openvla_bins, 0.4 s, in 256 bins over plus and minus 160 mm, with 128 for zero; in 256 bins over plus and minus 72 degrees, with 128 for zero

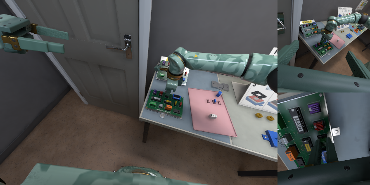R 164 -2 582, 1 62 79, 31 -75 59, 12. L -212 -142 287, 88 -1 47, 37 62 -69, 110. Base. Camera 513, 0 -61 -79

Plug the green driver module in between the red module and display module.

128 133 134 128 128 128 0 128 128 128 128 128 128 255 128 128 128
